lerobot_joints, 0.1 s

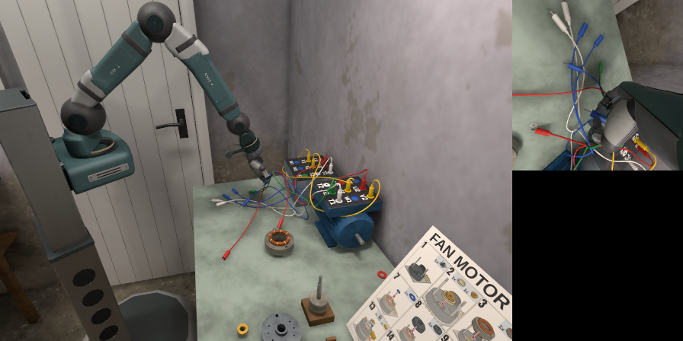R joints 32 41 112 3 -104, 498 -314 107, 9 -74 -67, 48 62 -63, 1, tips 16 36 105, 20 57 108, 6 45 62. Torso joints 754. Base. Camera -112 -967 657, 56 67 -49, 75 -66 -3
{"j1.pos": 31.8, "j2.pos": 40.7, "j3.pos": 111.8, "j4.pos": 2.8, "j5.pos": -103.6, "grip.pos": 1, "thumb_x.pos": 16.2, "thumb_y.pos": 35.7, "thumb_z.pos": 105.4, "index_x.pos": 19.8, "index_y.pos": 57.4, "index_z.pos": 108.2, "middle_x.pos": 6.5, "middle_y.pos": 45.0, "middle_z.pos": 62.0, "t1.pos": 754.3, "forward.pos": 0.0, "left.pos": 0.0, "turn_left.pos": 0.0}

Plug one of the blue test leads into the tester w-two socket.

{"j1.pos": 30.9, "j2.pos": 40.5, "j3.pos": 114.2, "j4.pos": -8.7, "j5.pos": -100.4, "grip.pos": 0, "thumb_x.pos": 18.6, "thumb_y.pos": 42.2, "thumb_z.pos": 102.9, "index_x.pos": 20.4, "index_y.pos": 50.0, "index_z.pos": 103.9, "middle_x.pos": 6.4, "middle_y.pos": 45.6, "middle_z.pos": 62.7, "t1.pos": 754.3, "forward.pos": 0.0, "left.pos": 0.0, "turn_left.pos": 0.0}
